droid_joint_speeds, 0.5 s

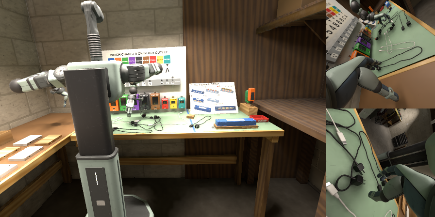R joints 95 25 64 107 62 -37 162, 307 -84 87, -3 26 -97, -100 -9 0, 42, tips 13 12 105, 20 67 106, 5 66 105, -8 33 56. L joints 140 103 52 113 79 -24 -137, 333 381 173, 0 -1 -100, -43 90 -1, 81, tips 13 10 103, 18 -89 104, 3 -90 105, -11 -90 102. Torso joints 829. Base. Camera -905 -416 447, 97 6 -25, 4 -100 -5

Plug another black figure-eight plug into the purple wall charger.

[0.14, -0.19, -0.15, -0.08, 0.12, -0.13, -0.42, 0.63, 0.002, 0.024, -0.004, 0.000, -0.013, -0.002, 0.000, -0.013, -0.002, 0.000, 0.000, 0.000, 0.00, 0.00, 0.00, 0.00, 0.00, 0.00, 0.00, 0.00, 0.000, 0.000, 0.000, 0.000, 0.000, 0.000, 0.000, 0.000, 0.000, 0.000, 0.000, 0.000, 0.000, 0.000, 0.000, 0.000]
